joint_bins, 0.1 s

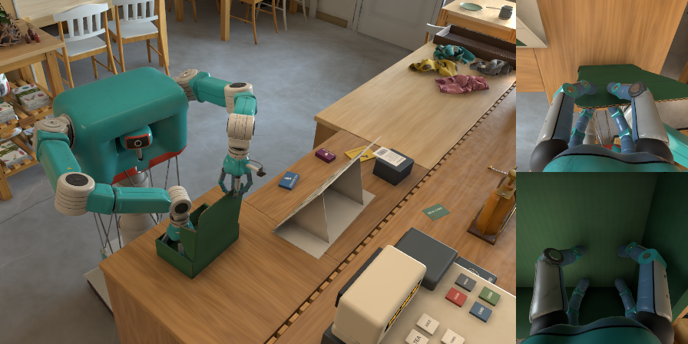R joints 91 35 -92 89 -86 72 16, 474 -92 815, 0 0 -100, -58 -82 1, 63, tips 0 -38 123, 38 0 123, 0 38 123, -38 0 123. L joints 108 24 -70 46 -79 96 12, 578 40 1063, 7 -14 -99, 82 -56 13, 23, tips 0 19 123, 18 0 122, 0 -18 122, -17 0 122. Torso joints 371. Base. Camera 1348 -644 1973, -55 55 -63, 68 73 5

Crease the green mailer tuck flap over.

128 128 128 128 128 128 128 126 128 128 128 128 128 128 128 127 129 128 128 128 128 128 128 128 128 128 128 47 128 126 128 126 128 127 128 130 127 130 128 127 128 128 128 128
